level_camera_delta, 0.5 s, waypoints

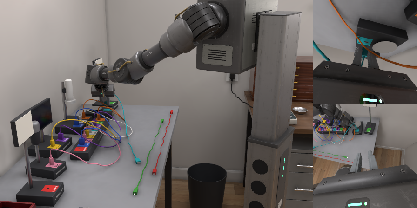R 80 281 1893, -69 71 -17, -24 0 97, 20. L -270 545 1723, 1 82 57, -100 0 2, 17. Base. Camera 625, 0 31 95, 100 2 0

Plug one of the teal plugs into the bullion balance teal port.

R500500500 L499507500499499500483 B500500500
